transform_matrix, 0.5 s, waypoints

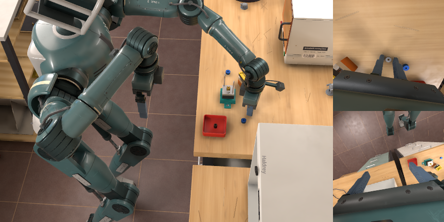R 320 -206 372, 0 0 -100, 0 100 0, 110. L 601 78 14, 0 1 -100, -15 -99 -1, 26. Base. Camera 586 -1044 1448, -15 59 -79, 98 20 -4
right matrix: -1.000 0.001 0.000 0.320 0.001 1.000 0.003 -0.206 0.000 0.003 -1.000 0.372; gripper: 0.110
left matrix: 0.988 -0.154 0.001 0.601 -0.154 -0.988 0.005 0.078 0.000 -0.005 -1.000 0.014; gripper: 0.026
base: 0.000 0.000 0.000

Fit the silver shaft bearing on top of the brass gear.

right matrix: -1.000 0.001 0.000 0.320 0.001 1.000 0.003 -0.207 0.000 0.003 -1.000 0.372
left matrix: 0.988 -0.155 0.001 0.601 -0.155 -0.988 0.005 0.078 0.000 -0.005 -1.000 0.019; gripper: 0.000
